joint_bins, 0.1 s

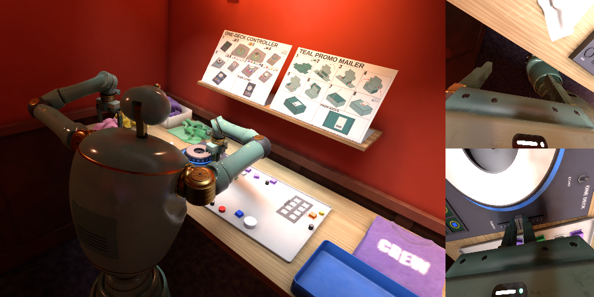R joints 112 24 -102 89 -111 98 -38, 546 -96 58, 0 0 -100, 95 -31 0, 13. L joints 169 83 -130 122 164 -140 93, 366 399 198, 0 1 -100, 0 -100 -1, 110. Torso joints 231. Base. Camera -570 -565 826, 81 32 -49, 42 -90 11

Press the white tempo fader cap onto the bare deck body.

128 128 128 128 128 128 128 0 128 128 128 128 128 128 128 255 128 128 128 128
